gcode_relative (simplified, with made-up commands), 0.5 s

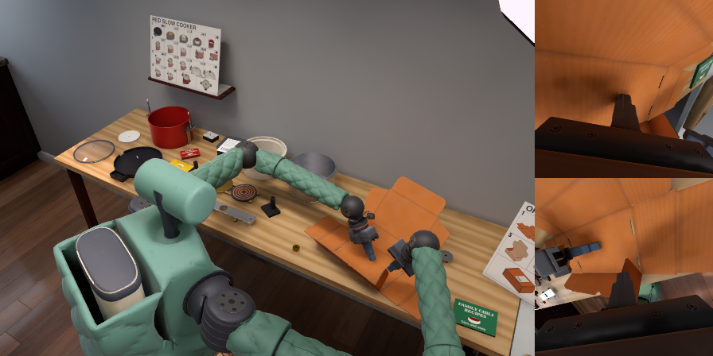R 698 -282 99, -2 43 -90, 6 -90 -43, 0. L 740 -161 16, 3 -58 -81, 2 -81 58, 0. Base. Camera -215 -872 1289, 45 65 -62, 81 -58 -2

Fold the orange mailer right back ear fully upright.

T1 G91 G1 X151.5 Y-72.3 Z-32.2 A11.0 B-0.8 C-1.4 S0.0
T2 G91 G1 X0.7 Y-0.1 Z-0.6
M100 (base) 0.1 0.0 0.1
